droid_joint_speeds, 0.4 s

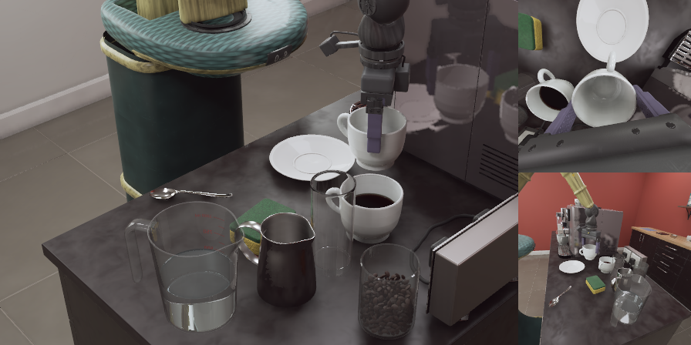R joints 11 33 9 110 -8 36 -33, 520 -37 114, 1 0 -100, -59 81 -1, 94. Torso joints 760. Camera 1284 -930 814, -64 53 -56, 66 75 -3

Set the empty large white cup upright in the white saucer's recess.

[0.10, -0.32, -0.14, 0.74, 0.11, -0.44, 0.25, 0.24, 0.000]
